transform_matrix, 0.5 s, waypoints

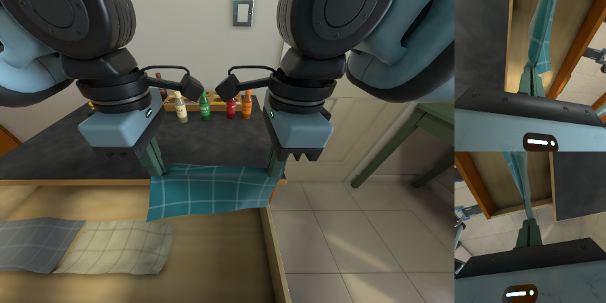R 415 -82 986, -1 0 -100, 100 1 -1, 2. L 418 129 986, 0 0 -100, -100 0 0, 3. Base. Head 0 42. Camera 235 0 1188, 74 0 -67, 0 -100 0
right matrix: -0.008 1.000 -0.006 0.415 1.000 0.008 0.001 -0.082 0.001 -0.006 -1.000 0.986; gripper: 0.002
left matrix: 0.002 -1.000 0.000 0.418 -1.000 -0.002 0.005 0.129 -0.005 0.000 -1.000 0.986; gripper: 0.003
base: 0.000 0.000 0.000
head: 0.003 0.733

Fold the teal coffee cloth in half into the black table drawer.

right matrix: -0.007 1.000 -0.009 0.367 1.000 0.007 0.001 -0.083 0.001 -0.009 -1.000 0.978; gripper: 0.000
left matrix: 0.003 -1.000 -0.004 0.369 -1.000 -0.003 0.006 0.129 -0.006 0.004 -1.000 0.977; gripper: 0.000
